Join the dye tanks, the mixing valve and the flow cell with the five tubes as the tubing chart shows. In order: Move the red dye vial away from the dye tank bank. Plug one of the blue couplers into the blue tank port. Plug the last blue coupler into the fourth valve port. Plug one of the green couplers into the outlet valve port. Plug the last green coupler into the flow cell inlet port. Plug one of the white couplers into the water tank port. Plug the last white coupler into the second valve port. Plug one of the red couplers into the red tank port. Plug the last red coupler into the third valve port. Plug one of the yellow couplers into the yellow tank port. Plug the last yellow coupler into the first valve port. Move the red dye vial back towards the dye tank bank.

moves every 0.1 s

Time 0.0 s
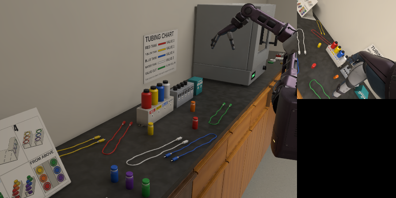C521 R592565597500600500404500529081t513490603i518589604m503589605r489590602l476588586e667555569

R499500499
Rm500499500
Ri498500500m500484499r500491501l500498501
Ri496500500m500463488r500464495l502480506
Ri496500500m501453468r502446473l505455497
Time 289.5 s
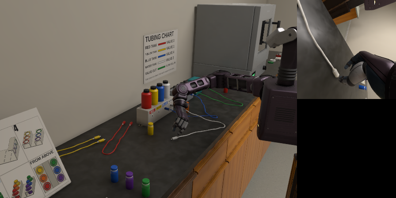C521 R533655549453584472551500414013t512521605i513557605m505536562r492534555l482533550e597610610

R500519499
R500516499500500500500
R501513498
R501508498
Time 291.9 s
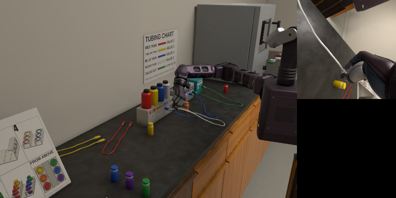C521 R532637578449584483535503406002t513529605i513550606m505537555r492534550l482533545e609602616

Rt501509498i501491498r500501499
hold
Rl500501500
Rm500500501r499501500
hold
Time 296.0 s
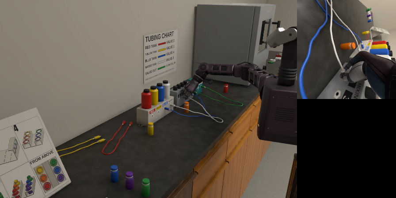C521 R560652655465586538450517415002t514529605i513551606m505538554r491536548l481535544e639603623

Rt500511496i502488496
Rt499512496i502487496m500500499r500500499
Rt500514495i503485495l500500499
R498500500t500516494i503483494
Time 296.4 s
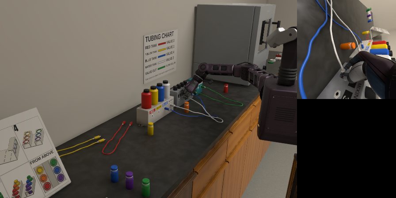C521 R560652656465586538450517415002t514530605i514551606m506538553r491536548l481535543e638603623

R497500501i503482493
R496500501
R496500501
Rr500501499
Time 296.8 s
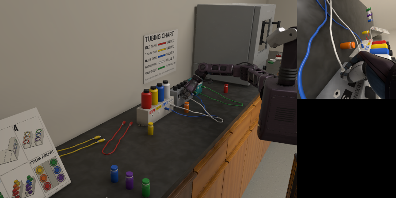C521 R560652656465586538450517415001t514530605i514550606m506538553r491536547l481535543e637603622

R497500501
hold
hold
R499500499t499512496i502487496
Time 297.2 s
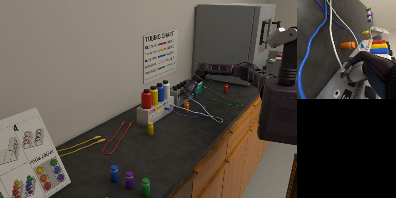C521 R560652656465586538450517415001t515530605i514550606m506538553r492537547l481535543e637603622

R500500499t499504499i500495499
R500500499t500499500i500501500
Rt500497500i499503500
Rt500495500i500504499
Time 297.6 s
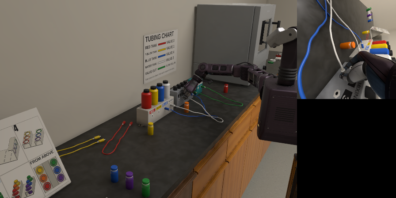C521 R560652656465586538450517415005t515528605i513553607m506538553r492537547l481535543e638603623

R500498499t499487499i500511498m500500502r500498503l501499503
R501491498t499490500i500509499m500499506r500499503
R503484497t499494500i500505500m500500505r500498506l501498505
R505481495m500500505r500500504l500499503
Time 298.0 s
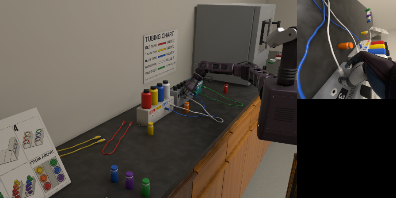C521 R560649656465586538450517415019t514518605i513562605m506537558r492535550l482534546e639602623

R506484494t499500500m500500504r500500502l500500503
R505489495r500500502l500500501
Ri499500500l500500501
Rm500500501l500500501
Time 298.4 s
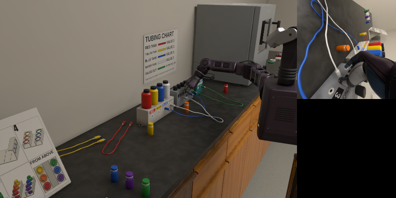C521 R562645654465586538450517415019t513518605i513561606m506537562r492534554l482533549e641601623

Rr500500501
Rr500500501l501500501
Rt500499500i500501500m500500501
Rt500493501i501508501m499501510
Rt500483501i503517501m498509527
Rt500476499i506523499m498532539r500499501
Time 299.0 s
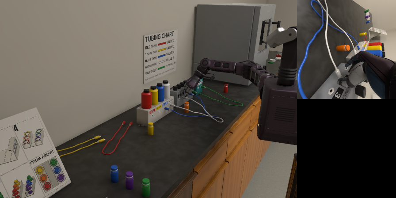C521 R562645654465586538450517415024t513514605i513566606m505536568r492534555l482533550e641601622

Rt500478498i505519498m500548533
Ri505512497m501540516
Rm502524502
Rm501511499
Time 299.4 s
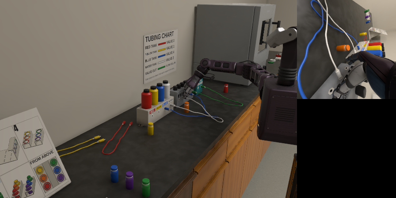C521 R562645654465586538450517415081t513490603i519588604m505584605r492534556l482533550e641601623

hold
hold
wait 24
Rt500502501i500499501m500499500
R499501499501501501500t500516501i500483501m500488500
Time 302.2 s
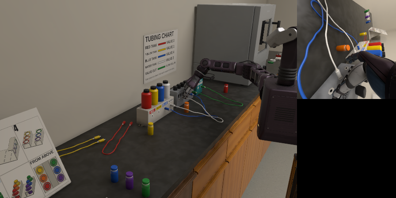C521 R562645654465586538450517415081t513490603i520589604m505589605r492534556l482533550e641601623

R499502499502501502500t500511501i500484501
R500503499502501503500t500510500m500488500
R500503498502501504500i500489500m500488500
R500503498502501504500t500503499i500487500m500488500
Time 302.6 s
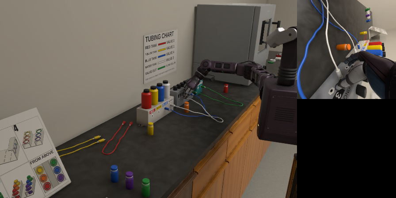C521 R561646655463583540448517416057t513504606i520572605m505575605r492534556l482533550e643602622

R499503499502501503500t500503498i500488500m500488500
R499503499502501503500t500510500i500495500m500488500
R499503499502501503500t500511500i500495500m500495500
R499503499502501503500t500511500m500495500
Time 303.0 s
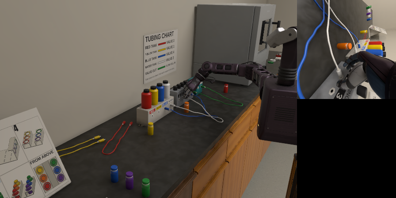C521 R561647655460581543446517417037t513511605i520561605m505560605r492534556l482533550e645602622

R499503499502501503500i500499500m500499500
R499503498502500503500t501508499i499495499m500493499r500500499
R499503498502500504500t500504500i500499500m500498500
R499505499502501504500t501510498i499494499m500495498
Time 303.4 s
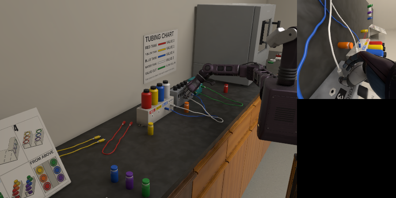C521 R560649655457578546445517418023t513520604i519556605m505556605r492534555l482533550e647603622

R499506500502501503500t502522493i499490497m500491496r500500498l500500498
R498508500t500499500i500502500m500502500r500500501l500500501
R497509500t499493502m500505502r500500501l500500501
R498506500l500500501
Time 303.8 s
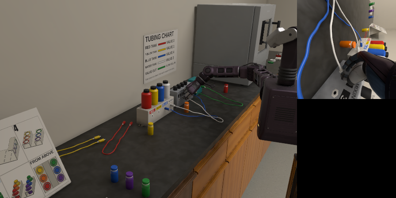C521 R560652655455576547444517419016t513527603i519555604m505555604r492533555l482533550e647604622

hold
hold
hold
Rt500506500i500497500m500495500
hold
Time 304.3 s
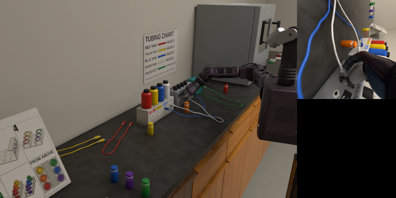C521 R559652655455576547444517419024t513521605i520558605m505558605r492533556l482533550e647604622

Ri500496500m500495500
Rt500505500i500496500m500495500
Rt500505500i500496500m500495500
Ri500496500m500495500
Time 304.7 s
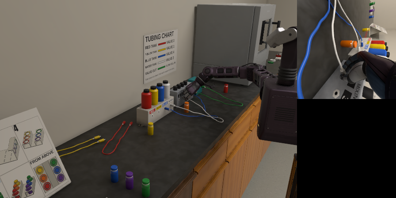C521 R559652655455576547444517419011t513528605i520552605m505550605r492533556l482533550e647604622

Rt500500499i501500500m500495500
Rt501508497i500497499m500497498
R500500499t503524489i498490496m500490494r500500498l500500498
Rt505536480i497483493m499484490
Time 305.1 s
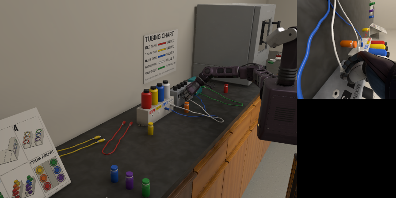C521 R559652655455576547444517419007t513530604i520551605m505549605r492533555l482533550e647604622

Rt506538477i497481491m498481488r500500497l501500498
Rt506536478i497481491m498480487l501500498
Rr500500498
Rr500500498l500500498
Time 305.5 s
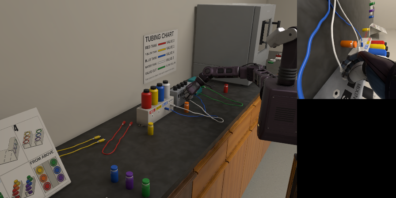C521 R560652655455576547444517419003t512533603i526549604m506549605r492533553l483533547e647604622

Rt508530482i491484493r500500498l500500498
R498501503t501508496i496497499m500496499r500500498
Rt499495505i497500501m500504505r500500498l500501498
Rt500494506m500505506r500501499
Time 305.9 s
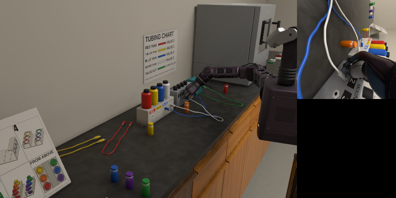C521 R559652655455576547444517419000t513558591i519541601m504533597r492533550l482533545e646604622

Rt501491506i499500501m500505504
Rt501488508i500501501m501506504r500502500l500500501
Rt500483510i500503502m501507505r500501501
Rt500482510i500503502m501508505r500500502l500500502
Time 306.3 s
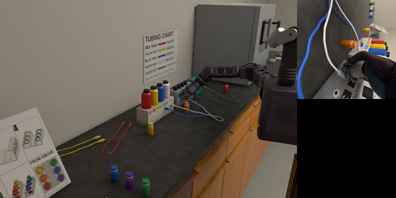C521 R559652656455576547444517419000t514557593i519543603m504534600r492535550l482534545e646604622

Rt499483509i500502501l500500502
Rt499484509m501507504r500500502
hold
Rl500499501
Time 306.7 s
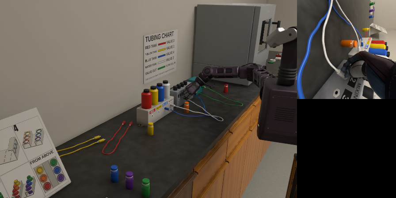C521 R559653656455576547444517419000t514557594i520544604m504535600r492535552l482534547e646604622

R500498498
R499496496
R500493495t499485508i499500500m501506503
R501490495t499486508r500500499l501501499
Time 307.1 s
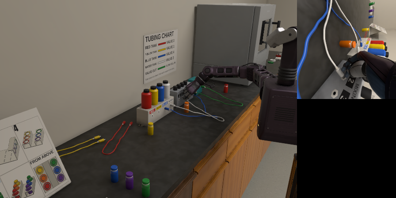C521 R559651655455576547444517419000t514557594i520543604m504535600r492535552l482533548e647604622

R503487496t499487508i499499500m501505503
R504485497t499488507m500505502r499500498l500501498
R504487498t499489506i499498499m500504502
Rt500491506i499497499m500503502r500500498l500500498
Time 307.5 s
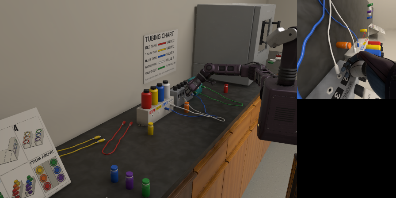C521 R561646654455576547444517419000t514557594i520543604m504534600r491535550l482534546e649603622

Rt500492505i499497499r500501498l500501498
Ri499497499m500502502
Rr500501498
Rl500500499
hold
R500500498501501501500t500490505i499499499m500504501
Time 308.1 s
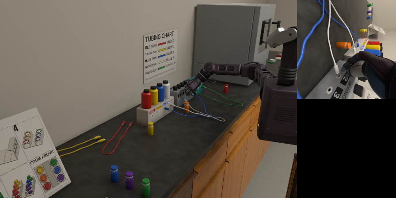C521 R561646654455576547444517419000t513557594i520542604m504534601r492536548l481535543e649603622

R500500497501503502500t500480508i500505501m501511503r500500501l501499502
R500501497501504504500t499470510i501512502m501519504r500499503l500499503
R500501497501505504500t500467511i501516502m501524506r500498507l501498505
R500501497501505504500t499467511l500499504
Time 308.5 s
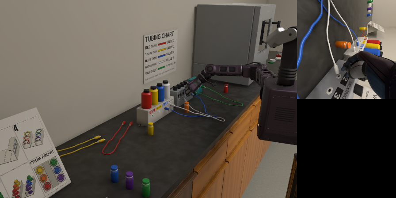C521 R560646654454573550439516422000t515555593i520545603m504535597r492535551l482533546e651603622

R499502496501505504500t498465512m501523508l500500503
R499502497502505504500m501513503r500500502l500500501
R500502497502506504500i499502500l500500501
R500501497502505504500t500496500m500501500
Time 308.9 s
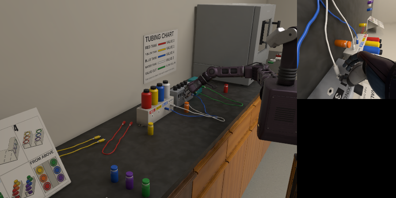C521 R560647653454570555433514427024t513522604i520558605m505558605r492534555l482533549e654603621

R499501496501505504500
R499501497502505504500t500499500
R499502497502505504500
R499502497502505504500
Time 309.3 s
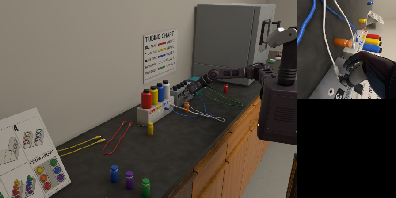C521 R560648653455566560428512432026t513520604i520558605m505559605r492534555l482533550e656603621

R499502496502505504500
R499501496502505504500
R499501496502505504500
R500501497502506504500
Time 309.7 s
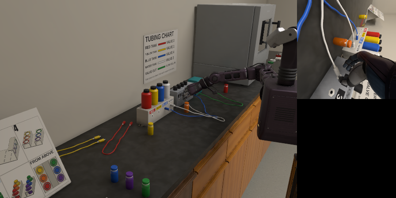C521 R560648652456562565422510438026t513520604i520558605m505559605r492534555l482533550e658603620

R499502497502506503500
R499502497502505503500
R498501496502505503500
R499503497502504503500
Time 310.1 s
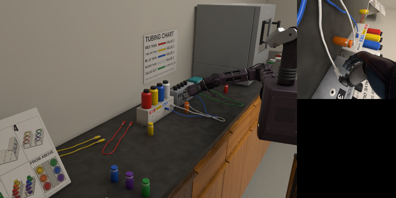C521 R559649652458558570418508444026t513520604i520558605m505559605r492534555l482533550e658603620

R499506499
R498509501
R498510503
R498510503
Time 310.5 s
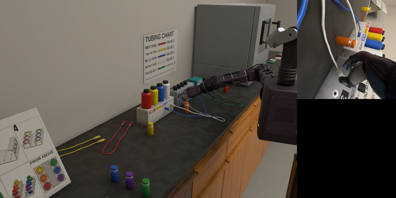C521 R559652652458557571417507445026t513520604i520558605m505559605r492534555l482533550e657604620

R498510502
R499508501
R499504500
hold
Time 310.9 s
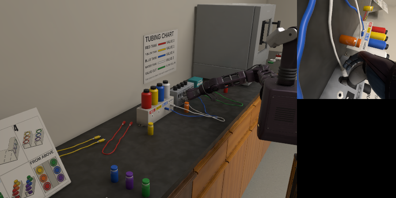C521 R558655654458557571417507445026t513520604i520558605m505559605r492534555l482533550e656605621

hold
R499501499502503502500t500505500i500496500m500495500
R499502498504505505500
R498502497504506506500t500505500i500496500m500495500
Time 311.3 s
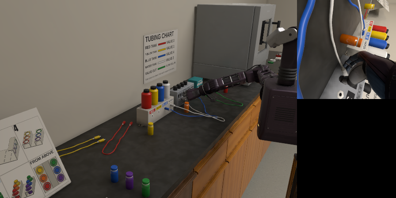C521 R558656654459554573415506448020t513523604i520556605m505555605r492534555l482533550e656605621

Rt500504500i500496500m500495500
Rt500504500i500496500m500495500
Rt500504500i500496500m500495500
Rt500504500i500495500
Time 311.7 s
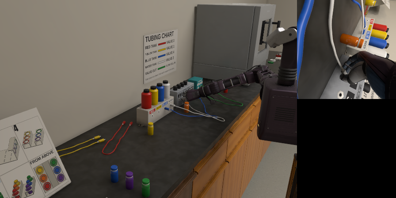C521 R558656653460552576413504451012t513527605i520551605m505551606r492534555l482533550e656605621

Rt500499500i500495500m500500499
Ri500495500m500500499
Rt500507498i500499499m500496498
Rt501515496i499498498m500493498r500500498l501500499
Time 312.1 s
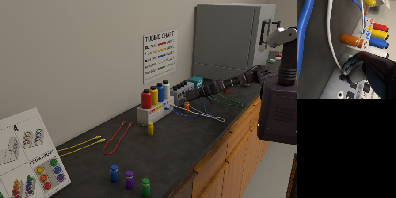C521 R558656653460552576413504451011t513526605i520548606m505550605r492534555l482533550e656605621

Rt502519493i499496497m500492497l501500498
Rt502517495i499494498m499492497r500500497
Rt501515495i499493498l501500498
Rt501514495m499491496r500500498l501500498
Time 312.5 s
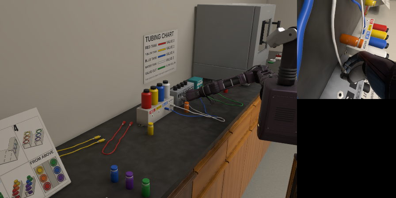C521 R558656653460551576413504451008t513530604i520550605m505549605r492534553l483533547e656605621

Ri498492497r500500498
hold
Rr500500498l500500498
hold
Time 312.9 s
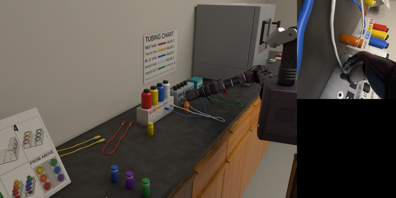C521 R558656653460551576413504451008t513529604i520549605m505549605r492534551l483533546e656605621

R501500500498498498500
R501499501497495495500r500501498l500501499
R501497502496493493500
R501496501496493493500
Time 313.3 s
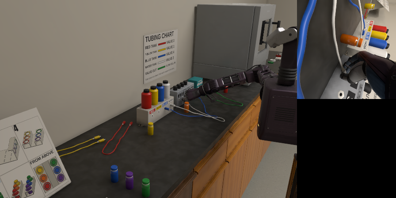C521 R559656654459556572416507447008t514529604i520549605m505548605r492534549l482534544e656605621

R501496500495493494500
R501497501495491492500t500515495r499501499l500501499
R501496501493489490500
R501495501492486488500
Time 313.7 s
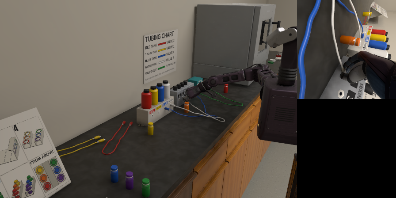C521 R559655655458566563423511437008t514529604i520549605m505548605r492535548l482535543e654604621

R500494501492486488500
R500494501492487489500
R500495501493488490500
R500496501494490492500
